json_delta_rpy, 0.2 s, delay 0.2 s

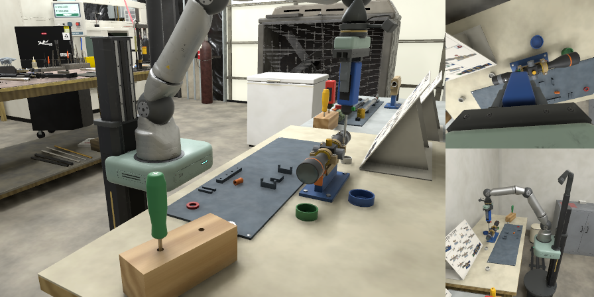R 603 96 257, 0 0 -100, -21 -98 0, 42. Base. Camera 785 -859 378, -48 82 -30, 87 50 -2

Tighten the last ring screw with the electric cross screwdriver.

{"arm": {"position": {"x": 0.0, "y": 0.0, "z": -1.0}, "grip": 0.01}}
